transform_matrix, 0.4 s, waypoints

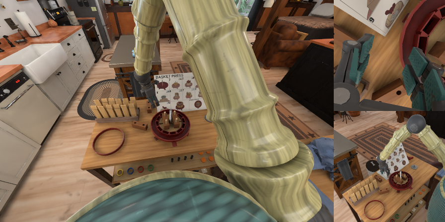R 734 -144 155, 2 -21 -98, -99 -12 1, 58. Base. Camera 126 -26 705, 65 -23 -72, -33 -94 0
matrix: 0.123 -0.992 0.021 0.734 -0.969 -0.125 -0.213 -0.144 0.214 0.006 -0.977 0.155; gripper: 0.058
base: 0.000 0.000 0.000

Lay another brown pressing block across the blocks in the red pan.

matrix: 0.705 -0.691 0.157 0.771 -0.676 -0.723 -0.146 -0.128 0.215 -0.003 -0.977 0.150
